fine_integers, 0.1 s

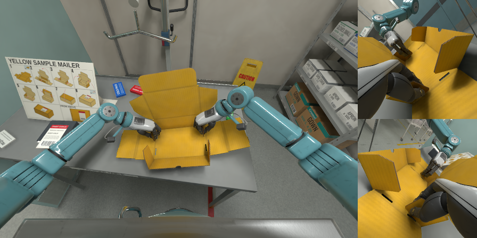R 451 -108 933, 4 -5 -100, 5 100 -5, 0, tips 15 41 124, 21 53 126, 4 53 124. L 449 114 892, 4 -24 -97, -6 97 -24, 0, tips 14 -41 124, 21 -52 126, 4 -54 125. Base. Head 0 52. Camera 114 -1 1452, 62 0 -79, 0 -100 0
45136,-10840,93336,755,30954,-823,0,1518,4091,12353,2067,5256,12617,411,5281,12431,44857,11437,89236,-1050,30805,-3707,0,1432,-4086,12411,2080,-5170,12562,440,-5403,12514,0,0,0,-9,9087

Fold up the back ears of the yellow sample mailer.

45821,-11555,90036,927,31064,930,0,2210,6781,11054,1901,2802,11404,452,4625,12122,45541,11333,89100,-896,31034,-1820,38,2112,-6979,11015,1922,-3175,11571,427,-4367,12026,11,-6,-1,-3,9082
